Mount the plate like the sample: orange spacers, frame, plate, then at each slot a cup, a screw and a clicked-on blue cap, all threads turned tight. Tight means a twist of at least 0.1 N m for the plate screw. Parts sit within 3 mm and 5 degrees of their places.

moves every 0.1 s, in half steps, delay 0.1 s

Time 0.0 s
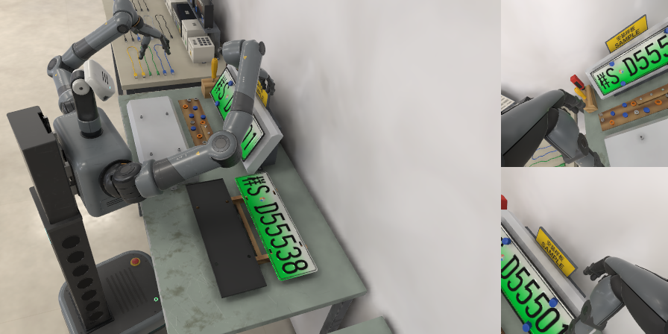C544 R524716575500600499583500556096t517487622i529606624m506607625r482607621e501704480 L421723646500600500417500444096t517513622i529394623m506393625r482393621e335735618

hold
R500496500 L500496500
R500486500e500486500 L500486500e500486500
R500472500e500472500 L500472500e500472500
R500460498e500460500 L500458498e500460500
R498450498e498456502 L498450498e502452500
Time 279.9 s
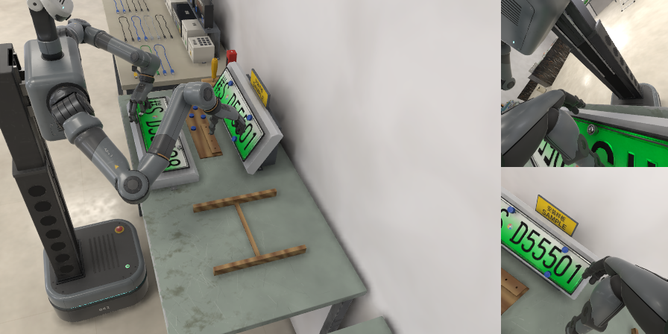C544 R500736544497600508592500538080t517498624i528595625m506595625r483595621e436734465 L409782620513599495541499591096t517512622i529393623m506394624r487460566e336723678

hold
hold
L500480500t500490502i500503501m500504500
L500456500t500488502i499509501m500510500
L500428500i499512501m500513500
L500408500t500494500i499512500m500513500
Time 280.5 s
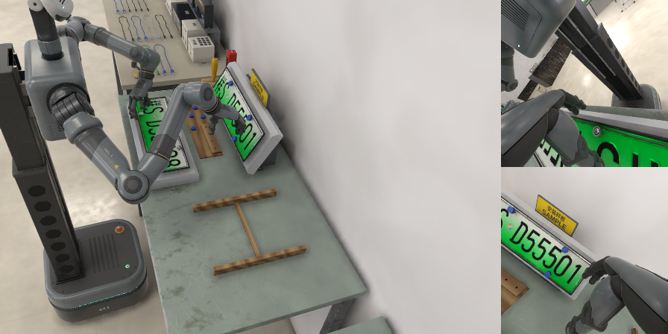C544 R500736544497600508592500538080t517498624i528595625m506595625r483595621e436734465 L409775620514599495541499591086t517503624i528401625m506400624r487460566e336721679

L500396500t500496500i500505500m500506500
L500394500498498500500t500496500i500504500m500504500
L506394506498496500500t500495500i500503500m500502500
L513398513500492502500t500498500i500502500m500501500
L529416526498480504500
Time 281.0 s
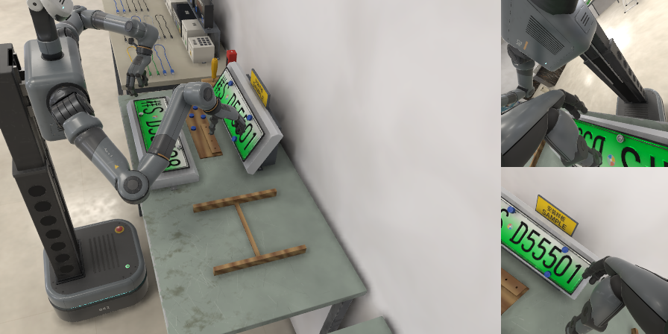C544 R500736544497600508592500538080t517498624i528595625m506595625r483595621e436734465 L410747621515599495539499592069t517496624i527410625m506410624r487460566e337710681

L544442539498468504500e510478503
L553470547498464504500e508482502
L555490549498462502500
L553500549498462502500
L551500547498462502500
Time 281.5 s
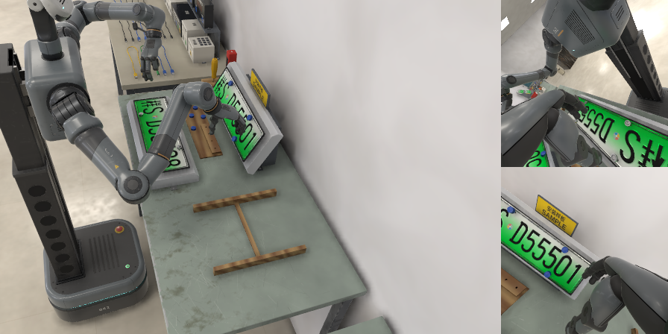C544 R500736544497600508592500538080t517498624i528595625m506595625r483595621e436734465 L422736632513599497509502600069t517496624i527410625m506410624r487460566e339705682

L553500545498462500500
L553500547500462502500
L553502547500462502500
L553500547498462500500
L553500547498462500500
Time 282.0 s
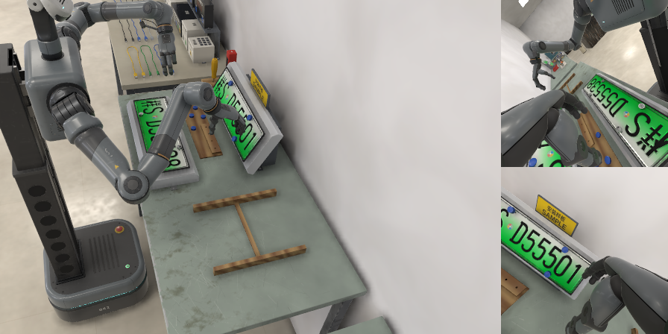C544 R500736544497600508592500538080t517498624i528595625m506595625r483595621e436734465 L437736645511599499474504596069t517496624i527410625m506410624r487460566e342706682

L553500547500462502500
L553500547500464502500
L553500547498464502500e518496501
L551500545498462500500e522498499
L551500547500462500500e522500499
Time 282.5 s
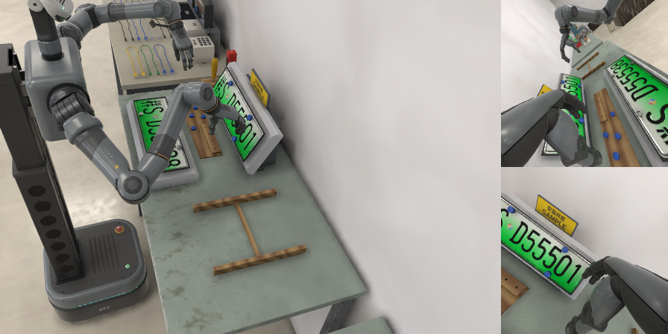C544 R500736544497600508592500538080t517498624i528595625m506595625r483595621e436734465 L450736657509600500445505583069t517496624i527410625m506410624r487460566e348707682

L553500547500462502500
L553500547500462502500
L553500545500462500500
L553500545498462500500
L553500547498462502500
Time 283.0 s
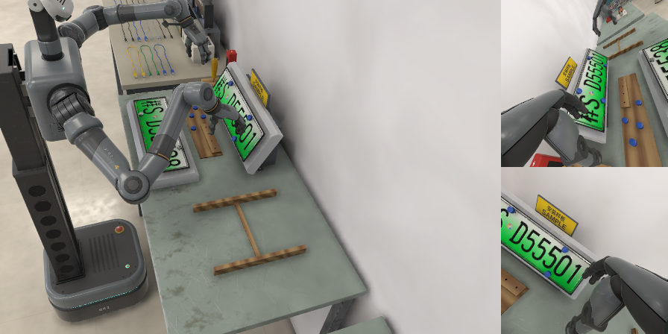C544 R500736544497600508592500538080t517498624i528595625m506595625r483595621e436734465 L465736671507600502417504556069t517496624i527410625m506410624r487460566e356708681

L553500547500464502500
L553500547500464500500
L553498547500462500500
L553498547500462502500
L553500547500462502500
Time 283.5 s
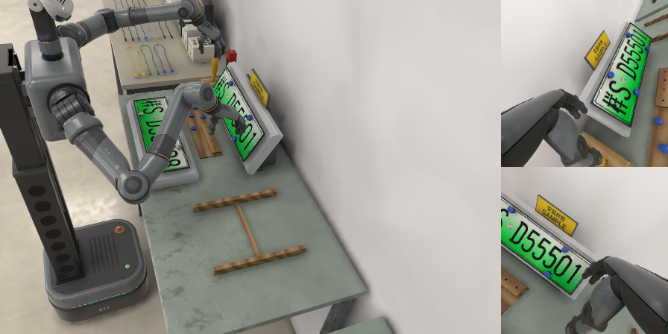C544 R500736544497600508592500538080t517498624i528595625m506595625r483595621e436734465 L480736684504600502403503523069t517496624i527410625m506410624r487460566e368709679

L553500547500462500500
L553500547500462500500
L553498547500462502500
L553498547500464502500
L550498543500466500500
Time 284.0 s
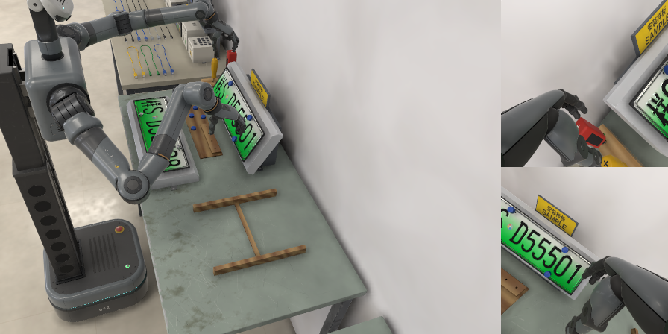C544 R500736544497600508592500538080t517498624i528595625m506595625r483595621e436734465 L494736697501600500401501488069t517496624i527410625m506410624r487460566e383707672

L542498537500470500500
L531498526502480500500
L517498515502488500500
L508500506
hold
